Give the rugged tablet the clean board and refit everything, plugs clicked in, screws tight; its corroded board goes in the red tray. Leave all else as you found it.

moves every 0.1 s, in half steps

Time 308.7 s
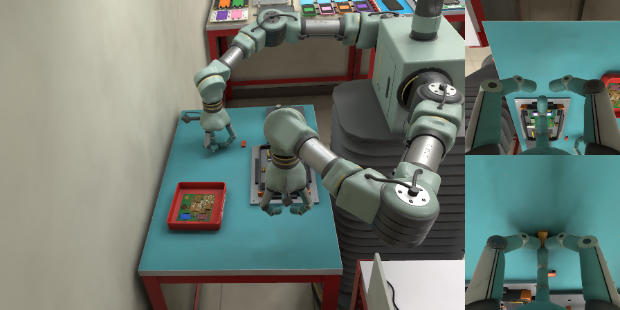C539 R474708520500600500555500584007t500488632i511507632m490506632e524630567 L520686424500600500411500455022t500520632i516490633m484490633e564635371

R504476500
R509454496
R520436488
R543428464
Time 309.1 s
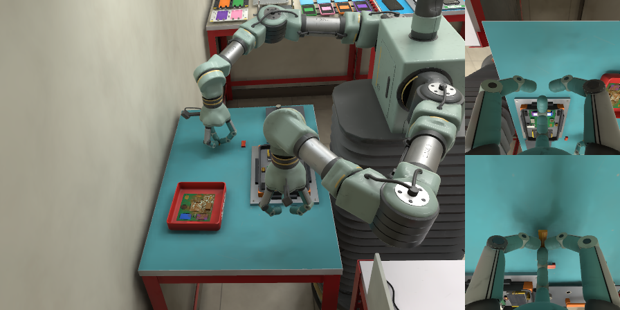C539 R475702519500600500555500584007t500488632i511506632m490506631e524626567 L519686424500600500411500455022t500520632i516490633m484490633e564635371

R572434438
R595454416
R605474408
R610488403
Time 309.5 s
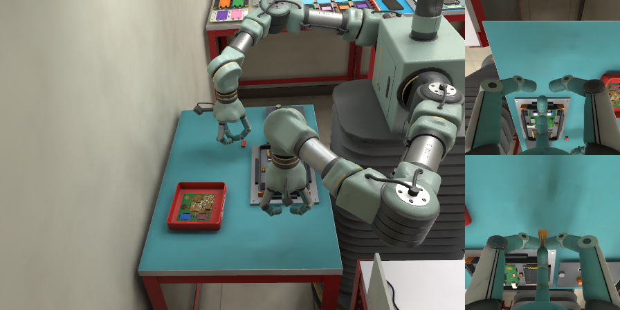C539 R486694509500600500555500584007t500488632i511506632m490505631e525619565 L520686424500600500411500455022t500520632i516490633m484490633e564635371

R610496403
R609498405498498499500
R602502410
R579514433
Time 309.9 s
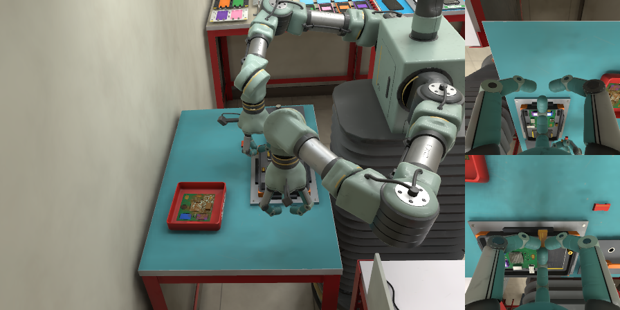C539 R507693490500600500554500584007t500488632i511506632m490505631e526617556 L520686424500600500411500455022t500520632i516490633m484490633e564635371

R551528457
R526526480
hold
hold
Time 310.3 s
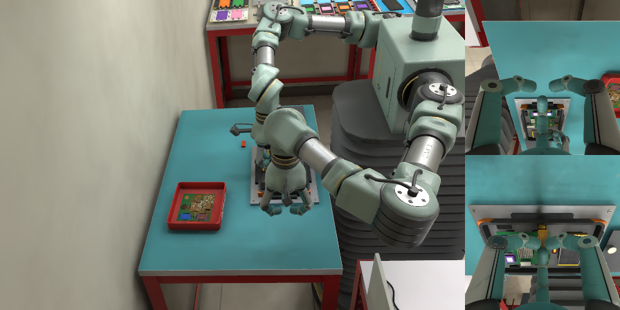C539 R513698484500600500554500584007t500488632i511506632m490505631e525620551 L519686424500600500411500455022t500520632i516490633m484490633e564635371

hold
hold
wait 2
R505508503500498500500
R508518502500494500500
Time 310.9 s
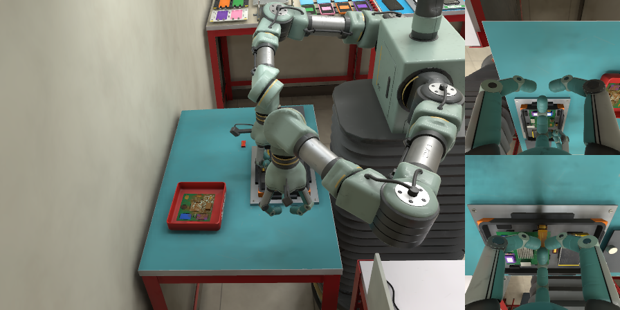C539 R513698484500600500554500584007t500488632i511506632m490505631e525620551 L520686424500600500411500455022t500520632i516490633m484490633e564635371

R508522502
R506518501
R504514502
R504512502t500503497i497497498m503499498
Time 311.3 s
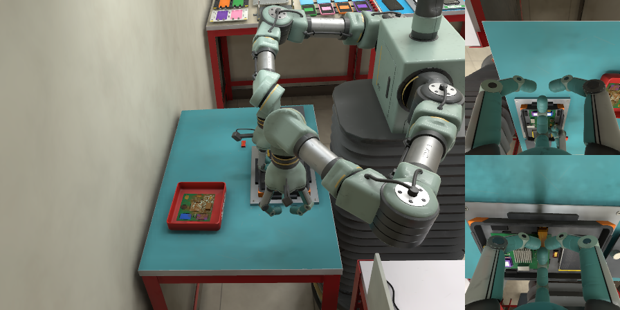C539 R514701484500600500552500585007t500488632i511506632m490505631e525622551 L520686424500600500411500455022t500520632i516490633m484490633e564635371

R504510502
R504510502
R504512502
R504518502i496496498
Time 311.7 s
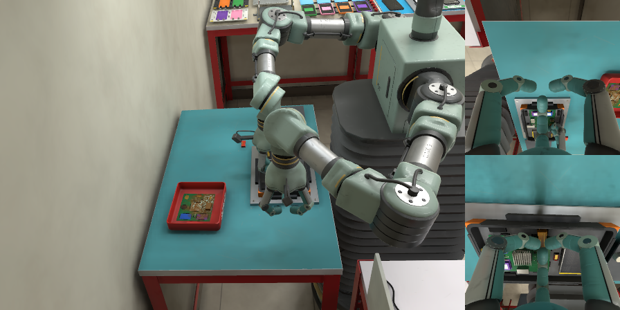C539 R514703484500600500552500586008t500488631i511506631m491506631e525623550 L520686424500600500411500455022t500520632i516490633m484490633e564635371

R504522502t500504498m504498498
R504526502t500505498i495495497
Rt500504499i494496497m505497498
hold
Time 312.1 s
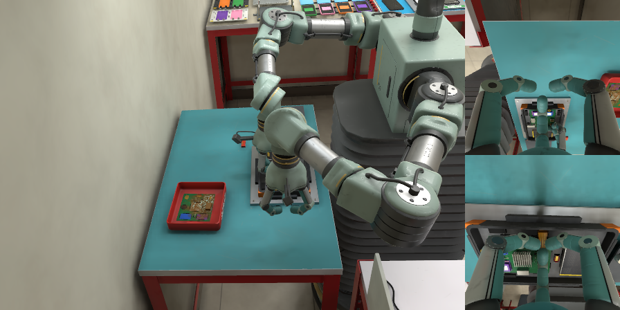C539 R514704484499600499552501585008t500488630i511507630m490506630e525624550 L520686424500600500411500455022t500520632i516490633m484490633e564635371

Ri494496498
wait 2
R504512505
R504502505
R504496505
R505492503
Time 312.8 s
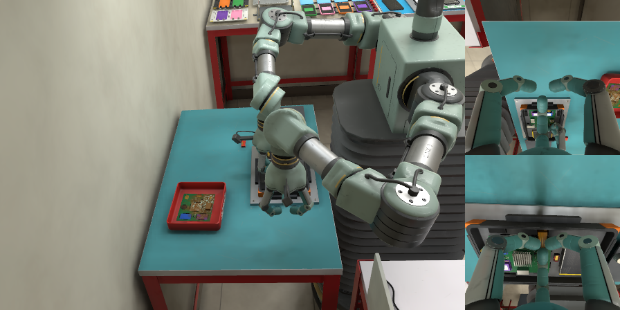C539 R514703484500600500552500586008t500488631i511506631m491506631e525623550 L519686424500600500411500454022t500520632i516490633m484490633e564635371

R505492503
hold
R504494502
Rt500505497m505497496
hold
Ri494497495
Rt500502499i497498498m503499498
R504496502t500499500i500499500m500499500
Rt500498500i501501500m499501500
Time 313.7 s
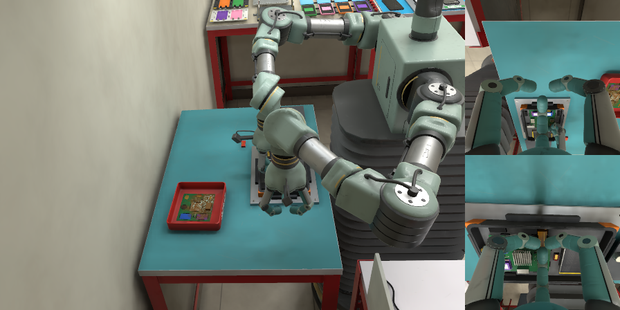C539 R514703484500600500552500585007t500488632i511506632m491505632e525623550 L519686424500600500411500455022t500520632i516490633m484490633e564635371

R504494502t500497500i503502500m497502500
Rt500496500i504503500m496503500
Rt500495500i505503500m494503501
hold
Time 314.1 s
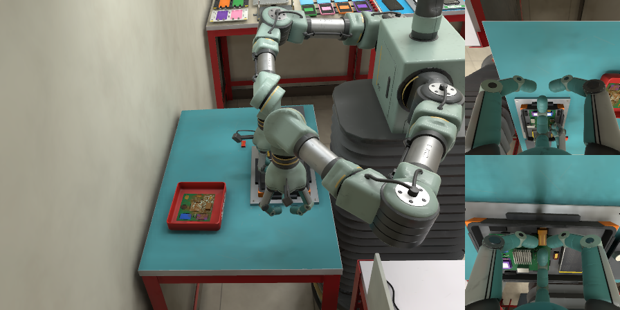C539 R514702484500600500552500586016t500483632i515508632m487508632e525623551 L520686424500600500411500454022t500520632i516490633m484490633e564635371

hold
Rm498501500
hold
R502496501
R502484501
R500470504500504500500
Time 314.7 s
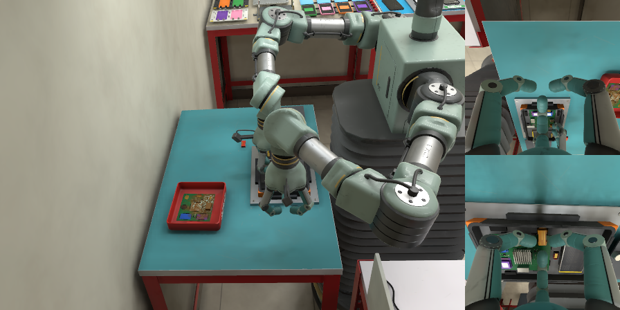C539 R514702484500600500552500585022t500481632i517509633m484509632e525622551 L520686424500600500411500455022t500520632i516490633m484490633e564635371

R494458517500520500500
R485458535500542500500
R472468555500570500500
R463482569500590500500e497504559
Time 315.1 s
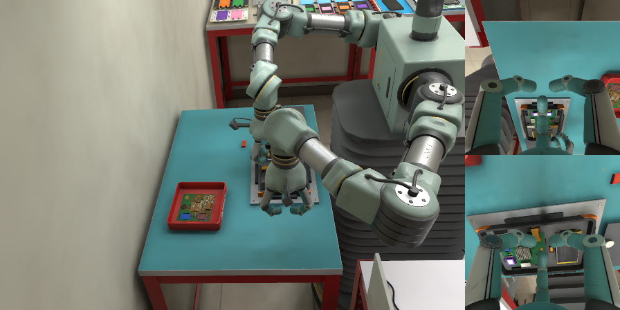C539 R512696487500600500564500577022t500481632i517509633m484509632e525619555 L520686424500600500411500455022t500520632i516490633m484490633e564635371

R458494577500602500500e497512563
R456500581500606500500e498518566
R456500581502606501500e501516564
R456498581502606501500
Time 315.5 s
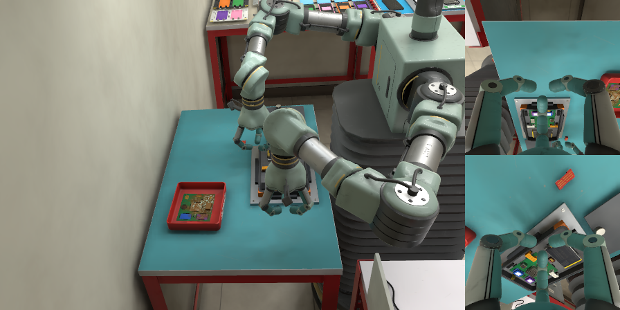C539 R504695502500600500598500520022t500481632i517509633m484509632e525620567 L519686424500600500411500455022t500520632i516490633m484490633e564635371

R457498579502606501500
R461498577500602500500
R466498566500588500500
R474498552500568500500
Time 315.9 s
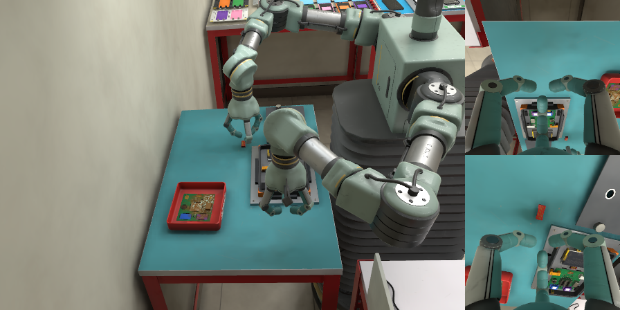C539 R497695513500600500594500467022t500481632i517509633m484509632e526623577 L520686424500600500411500455022t500520632i516490633m484490633e564635371

R485498530500540500500
R495498515
R499498506500506500500
R503498504
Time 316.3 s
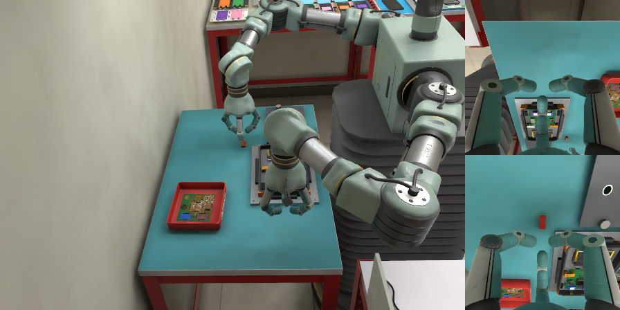C539 R494695518500600500584500446022t500481632i517509633m484509632e527623580 L520686424500600500411500455022t500520632i516490633m484490633e564635371

hold
R504498502
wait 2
R504514506
R503530511
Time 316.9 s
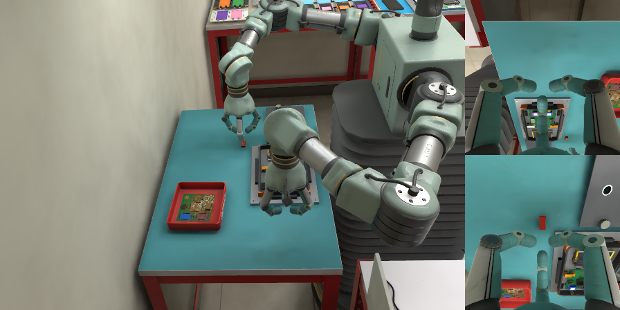C539 R494696518500600500584500445022t500481632i517509633m484509632e527623580 L520686424500600500411500455022t500520632i516490633m484490633e564635371

R503544515
R503546515
R503542511
R504536506
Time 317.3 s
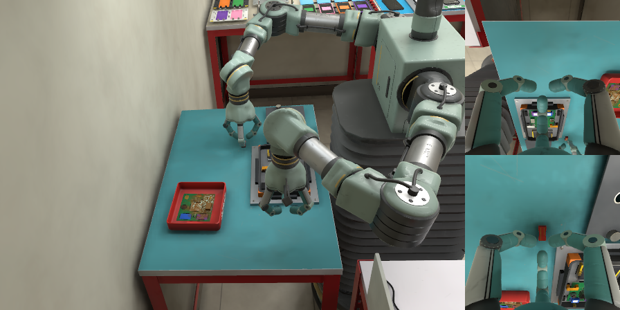C539 R494704520501600500584499445022t500481632i517509633m484509632e526629581 L520686424500600500411500455022t500520632i516490633m484490633e564635371

R503526504
R501516503
R504508502
hold
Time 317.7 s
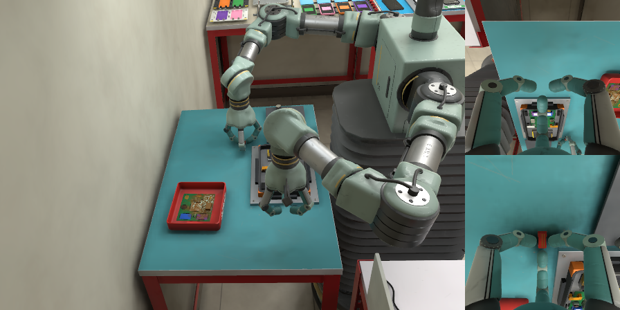C539 R494708521501600500584499445022t500481632i517509633m484509632e526631581 L520686424500600500411500455022t500520632i516490633m484490633e564635371

hold
hold
Rt500504500i496498500m503498500
Rt500505500m504498500
Rt500505500i496498500m504498500
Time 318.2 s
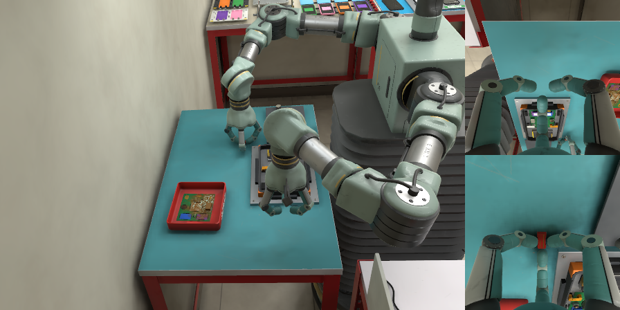C539 R495708521500600500584500445017t500484632i514508633m486508632e526631581 L520686424500600500411500455022t500520632i516490633m484490633e564635371

Rt500504500i496498500m504498500
Rt500499500i499499500m501500500
Rt500502499i496498498m504498498
Rt500503498i495497497m505497497
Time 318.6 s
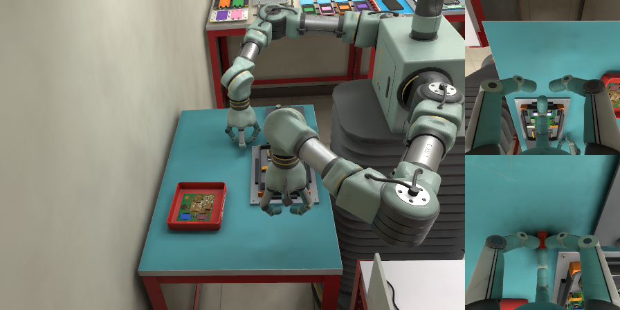C539 R495708521500600500584500445011t500486632i512507633m488507632e526631581 L520686424500600500411500455022t500520632i516490633m484490633e564635371

Rt500504498i495497497m505497497
hold
hold
R502488501
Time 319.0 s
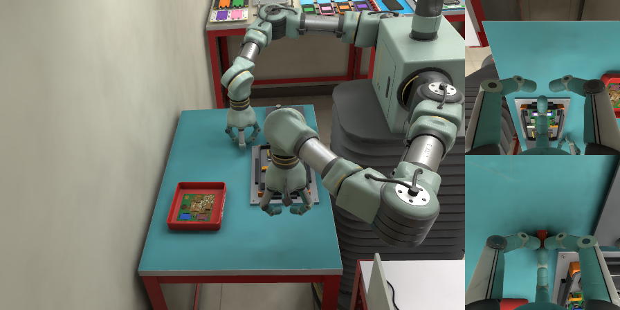C539 R495708521500600500584500445007t500487632i510506632m490506631e526631581 L520686424500600500411500455022t500520632i516490633m484490633e564635371

R502476501
R508452493
R519432480
R544428448
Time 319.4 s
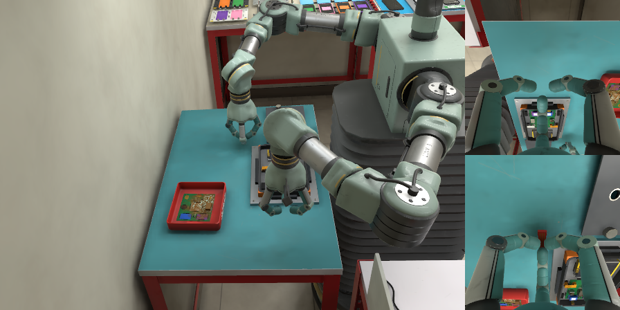C539 R495702519500600500584500445007t500487632i510506632m490506631e526627581 L519686424500600500411500455022t500520632i516490633m484490633e564635371

R570436419
R589460395
R598478386
R599492385500498500500
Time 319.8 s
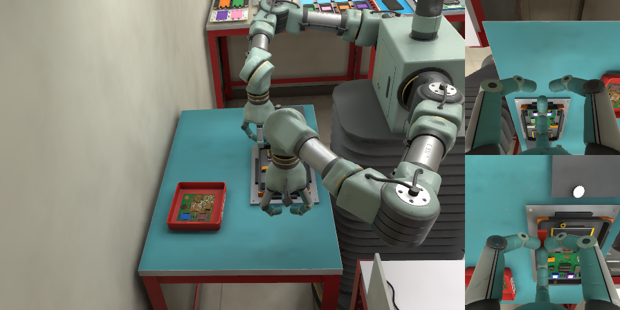C539 R508694503500600500584500445007t500487632i510506632m490506631e525622571 L520686424500600500411500454022t500520632i516490633m484490633e564635371

R595498389
R576516413
R551528443
R527526473
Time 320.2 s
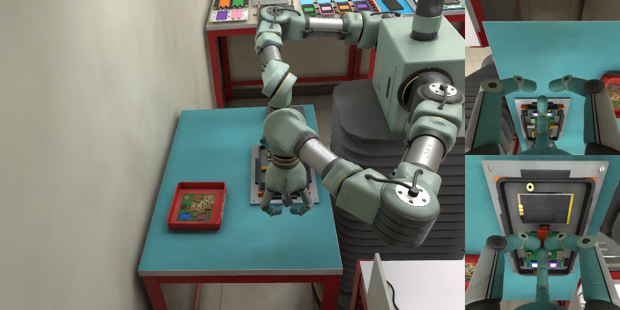C539 R522697486500600500584500446007t500487632i510506632m490506631e524624556 L520686424500600500411500455022t500520632i516490633m484490633e564635371

R512514490
hold
hold
hold
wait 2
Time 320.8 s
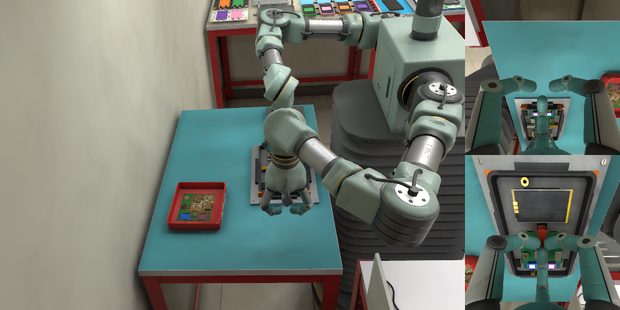C539 R523698486500600500584500446007t500487632i510506632m490506631e524625555 L520686424500600500411500455022t500520632i516490633m484490633e564635371

R502508501
R502516501500498500500
R503520499
R502516501
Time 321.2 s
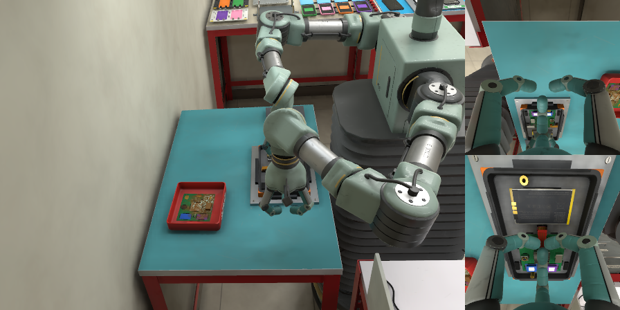C539 R523700485500600500585500447007t500487632i510506632m490506631e524627554 L520686424500600500411500455022t500520632i516490633m484490633e564635371

R502512501
R504510502
R504510502
R504512502
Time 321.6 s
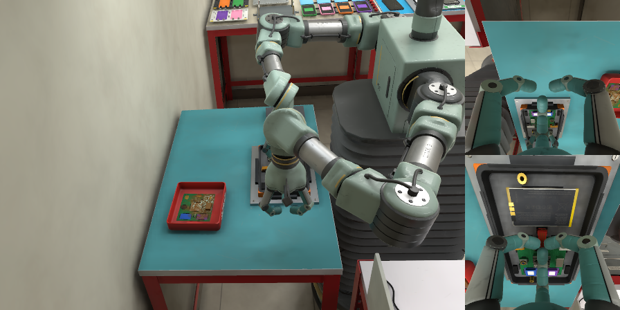C539 R523703485500600500585500447007t500487632i510506632m490506631e524629554 L520686424500600500411500455022t500520632i516490633m484490633e564635371

R504514502
R504516502
R503522504t500504499i495497497m504498498
R503524504t500504499
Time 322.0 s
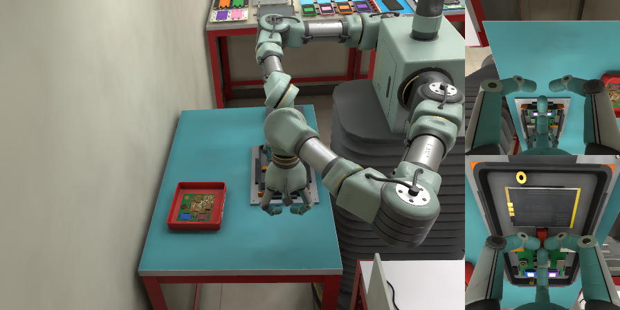C539 R523703485500600500585500447008t500487631i510506631m490506631e524629554 L520686424500600500411500455022t500520632i516490633m484490633e564635371

R503524504i494497497m505497497
Rt500504499
hold
hold
R504512502
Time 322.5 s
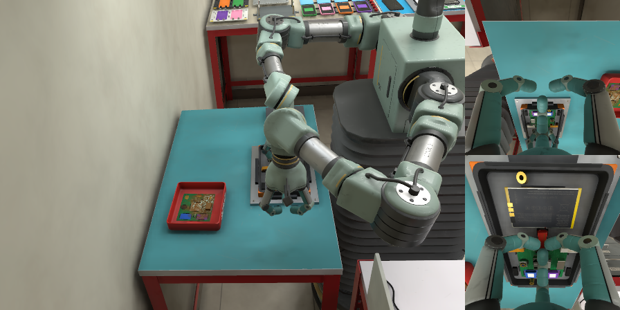C539 R523704485500600500585500447008t500488630i510506630m490506630e524630554 L520686424500600500411500455022t500520632i516490633m484490633e564635371

R504502502
R504494502
R504490502
R504490502
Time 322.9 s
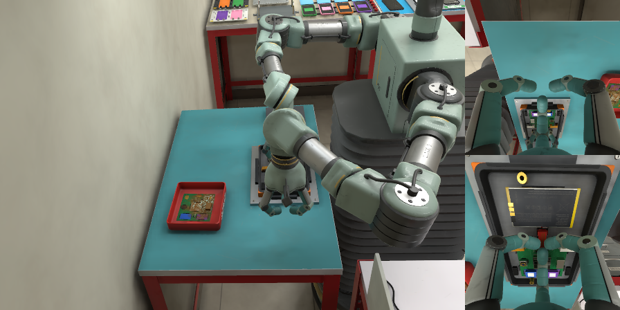C539 R523703485500600500585500447008t500488631i510506632m490506631e524629554 L519686424500600500411500455022t500520632i516490633m484490633e564635371

Ri495497497m504497497
Rt500503498m504498498
Rt500504498m504497497
Rt500504497i494497495m505497496
Rt500505497
Rt500502498i497498497m503498498
Rt500499500i500499500m500499500
Rt500498500i501501500m499501500
Rt500497500i503502500m497502500
Rt500496500i504503500m496503500
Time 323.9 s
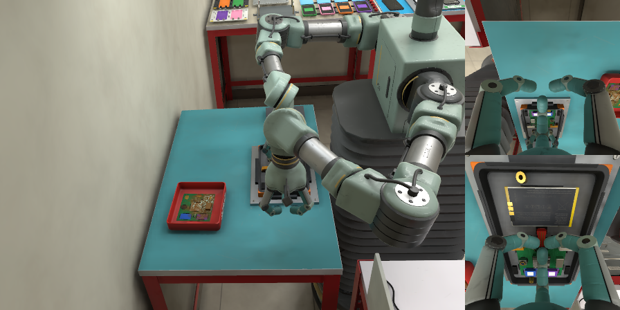C539 R523703485500600500585500447010t500486633i511506633m490506632e524629554 L520686424500600500411500455022t500520632i516490633m484490633e564635371

R501494503t500495499i505503499m495503500
Rt500495499i504502500m496502501
Rt500496499m497502501
Rt500499501
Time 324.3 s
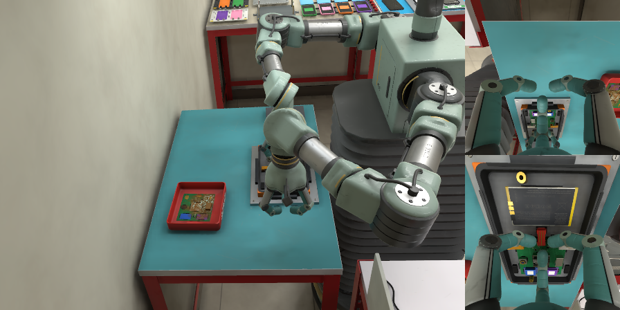C539 R523702485500600500585500447021t500480632i516509632m485509632e524628554 L520686424500600500411500455022t500520632i516490633m484490633e564635371

Rt500501500
R504496502t500497500i504503500m496502500
R504484502t500494500i506504500m493504500
R503470504500496500500m494503500
R503458515500478500500
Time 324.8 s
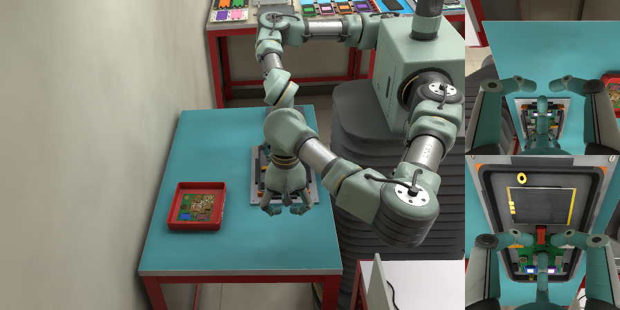C539 R523700485500600500585500447033t500475633i521512632m479512632e524627554 L520686424500600500411500455022t500520632i516490633m484490633e564635371

R505456530499454502500i502501500
R508468547499426502500
R508482558500408500500
R510492564500396500500
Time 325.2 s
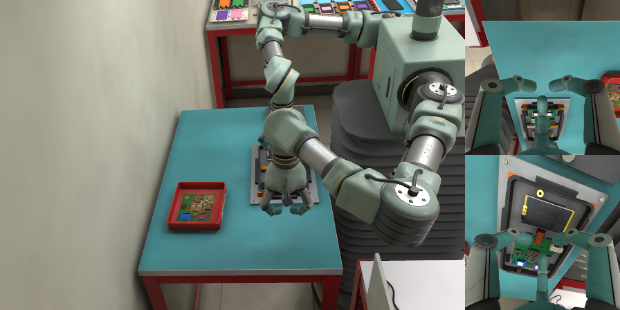C539 R524695492500600500598500481036t500474633i522513632m478513632e525621561 L520686424500600500411500455022t500520632i516490633m484490633e564635371

R509496565500392500500
R509498565500390500500
R508498567500390500500
R510498568500390500500
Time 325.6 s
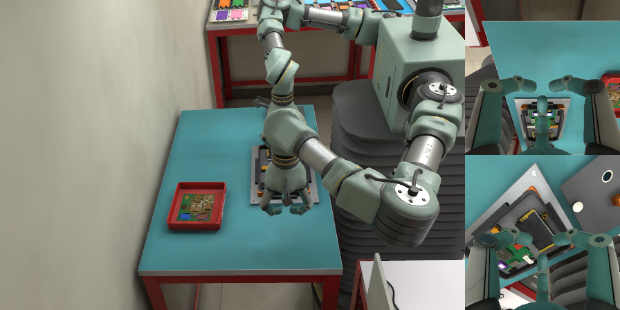C539 R525695503500600500590500544036t500474633i523513632m478513632e526617571 L520686424500600500411500455022t500520632i516490633m484490633e564635371

R510498568500390500500
R511498566500388500500
R509498565500388500500
R511498566500390500500
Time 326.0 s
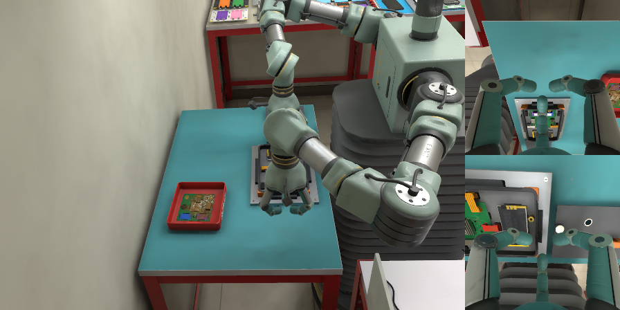C539 R526695514500600500544500590036t500474633i523513632m478513632e529614581 L520686424500600500411500455022t500520632i516490633m484490633e564635371

R509496565500390500500
R510498568502390501500
R508496567500390500500
R511498566500390500500
